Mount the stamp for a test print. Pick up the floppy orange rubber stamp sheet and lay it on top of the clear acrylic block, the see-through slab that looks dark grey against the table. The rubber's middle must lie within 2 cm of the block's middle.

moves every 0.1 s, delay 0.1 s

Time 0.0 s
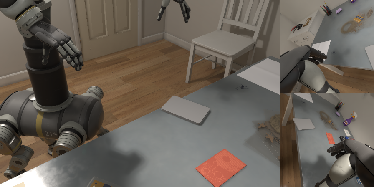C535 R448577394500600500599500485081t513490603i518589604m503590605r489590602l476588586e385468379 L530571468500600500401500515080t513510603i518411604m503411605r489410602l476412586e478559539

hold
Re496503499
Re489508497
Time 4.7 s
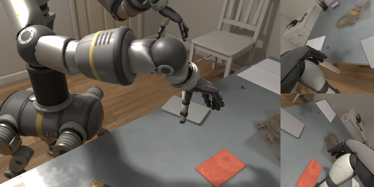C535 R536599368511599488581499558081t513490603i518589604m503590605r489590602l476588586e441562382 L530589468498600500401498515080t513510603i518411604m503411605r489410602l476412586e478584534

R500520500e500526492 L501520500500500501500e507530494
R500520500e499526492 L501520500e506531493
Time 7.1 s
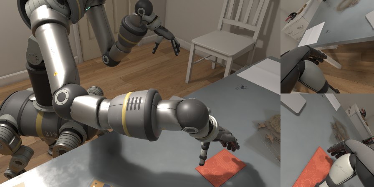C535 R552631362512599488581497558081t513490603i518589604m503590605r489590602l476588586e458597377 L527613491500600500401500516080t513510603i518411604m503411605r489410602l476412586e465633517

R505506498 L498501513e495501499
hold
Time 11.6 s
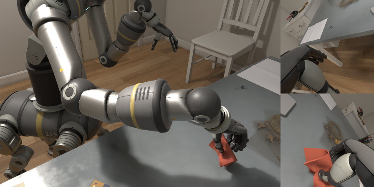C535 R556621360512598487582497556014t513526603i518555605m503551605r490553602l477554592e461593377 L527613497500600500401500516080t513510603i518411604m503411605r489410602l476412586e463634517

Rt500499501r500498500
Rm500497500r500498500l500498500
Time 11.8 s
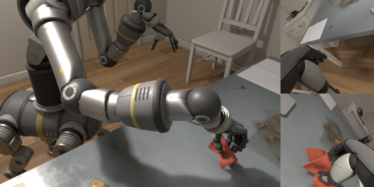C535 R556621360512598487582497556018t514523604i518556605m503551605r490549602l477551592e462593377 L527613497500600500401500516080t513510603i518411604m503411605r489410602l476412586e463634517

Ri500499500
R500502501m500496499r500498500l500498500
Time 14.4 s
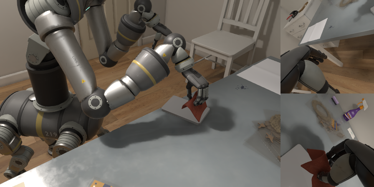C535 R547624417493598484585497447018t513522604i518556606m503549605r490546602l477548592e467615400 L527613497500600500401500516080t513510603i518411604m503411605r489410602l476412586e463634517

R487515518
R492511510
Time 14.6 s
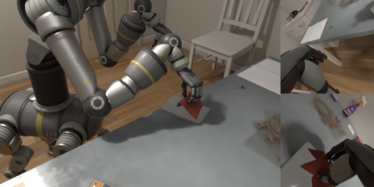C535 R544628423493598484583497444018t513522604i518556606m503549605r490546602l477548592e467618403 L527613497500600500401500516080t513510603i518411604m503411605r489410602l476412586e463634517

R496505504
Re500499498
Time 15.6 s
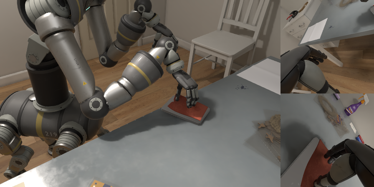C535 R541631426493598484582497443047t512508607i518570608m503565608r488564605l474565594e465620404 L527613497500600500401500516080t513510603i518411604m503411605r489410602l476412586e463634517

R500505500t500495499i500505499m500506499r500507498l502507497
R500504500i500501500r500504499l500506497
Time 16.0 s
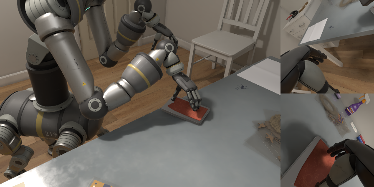C535 R541634426493598484582497443081t512492604i518586605m504585605r489585602l477582589e464620404 L527613497500600500401500516080t513510603i518411604m503411605r489410602l476412586e463634517

R500500500
R500494500
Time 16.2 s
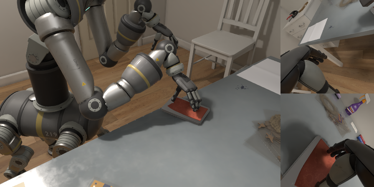C535 R541634426492598484582497443080t512493604i518586605m503585605r489586602l477584588e464621404 L527613497500600500401500516080t513510603i518411604m503411605r489410602l476412586e463634517

R500486500
R498474502
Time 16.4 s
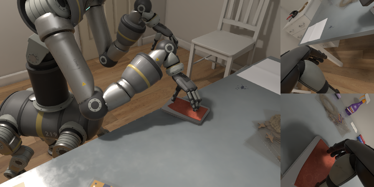C535 R541634426492598484582497443080t512493604i518586605m503585605r489586602l477585587e464620404 L527613497500600500401500516080t513510603i518411604m503411605r489410602l476412586e463634517

R497465505500499500500e517484492
R497468507500498499500e524456464
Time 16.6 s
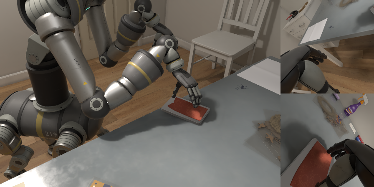C535 R541630426493598484582497443080t512493604i518586605m503585605r489586602l477585587e466619404 L527613497500600500401500516080t513510603i518411604m503411605r489410602l476412586e463634517

R494480502500500500500e520445455
R492487498e511460471
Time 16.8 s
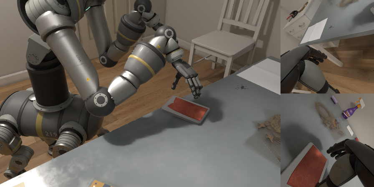C535 R541621428494599484583496445080t512493604i518586605m503585605r489586602l477585587e471611397 L527614497500600500401500516080t513510603i518411604m503411605r489410602l476412586e463634517

R494487502e509470483
R496486503e510470486
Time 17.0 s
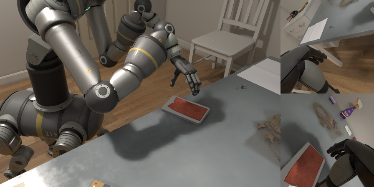C535 R539618427493598484583496444080t512493604i518586605m503585605r489586602l477585587e473601390 L527613497500600500401500516080t513510603i518411604m503411605r489410602l476412586e463634517

R495485502e509469488
R493484504e509469489
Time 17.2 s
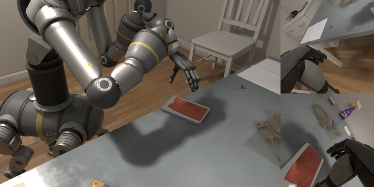C535 R538615428493598484583497444080t512493604i518586605m503585605r489586602l477585587e475595387 L527614497500600500401500516080t513510603i518411604m503411605r489410602l476412586e463634517

R493485505500500501500e508471492
R496492503e505483496
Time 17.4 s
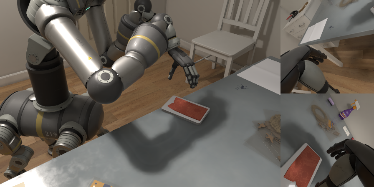C535 R536611429493599484583497444080t512493604i518586605m503585605r489586602l477585587e477588385 L527613497500600500401500516080t513510603i518411604m503411605r489410602l476412586e463634517

Re501494498
hold
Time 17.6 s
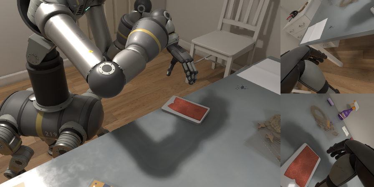C535 R535609430492598484583497444080t512493604i518586605m503585605r489586602l477585587e478584384 L527613497500600500401500516080t513510603i518411604m503411605r489410602l476412586e463634517

hold
hold
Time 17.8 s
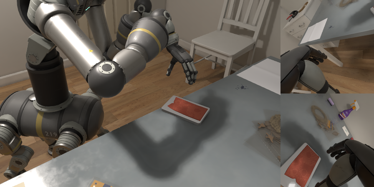C535 R535609430492598484583497444080t512493604i518586605m503585605r489586602l477585587e478584384 L527614497500600500401500516080t513510603i518411604m503411605r489410602l476412586e463634517

hold
R500500500
R500499500
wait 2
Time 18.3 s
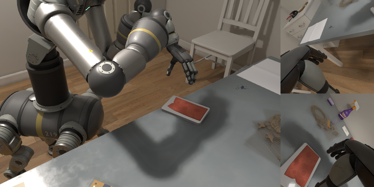C535 R535609430492598484583497444080t512493604i518586605m503585605r489586602l477585587e478584384 L527614497500600500401500516080t513510603i518411604m503411605r489410602l476412586e463634517

hold
hold
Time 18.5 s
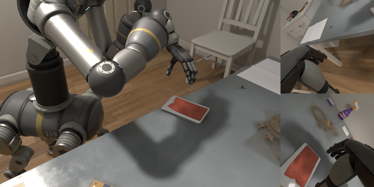C535 R535609430492598484583497444080t512493604i518586605m503585605r489586602l477585587e478584384 L527613497500600500401500516080t513510603i518411604m503411605r489410602l476412586e463634517

hold
hold
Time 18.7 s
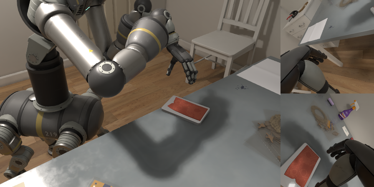C535 R535609430492598484583497444080t512493604i518586605m503585605r489586602l477585587e478584384 L527613497500600500401500516080t513510603i518411604m503411605r489410602l476412586e463634517

hold
hold
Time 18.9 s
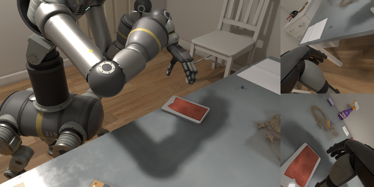C535 R535609430492598484583497444080t512493604i518586605m503585605r489586602l477585587e478584384 L527613497500600500401500516080t513510603i518411604m503411605r489410602l476412586e463634517

hold
hold
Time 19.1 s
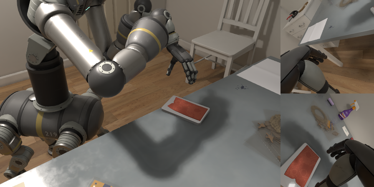C535 R535609430492598484583497444080t512493604i518586605m503585605r489586602l477585587e478584384 L527613497500600500401500516080t513510603i518411604m503411605r489410602l476412586e463634517

done
